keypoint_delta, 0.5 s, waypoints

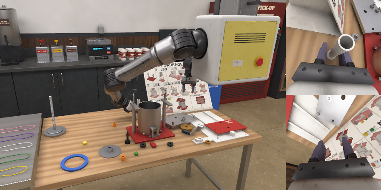R 306 443 1383, -1 100 1, -95 -1 31, 48. L -23 581 1361, 77 58 28, 34 0 -94, 36. Base. Camera 631, 0 33 95, 100 -1 0

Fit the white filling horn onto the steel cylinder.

R498499501502500498502502498 L501499500489503525508503474 B500500500
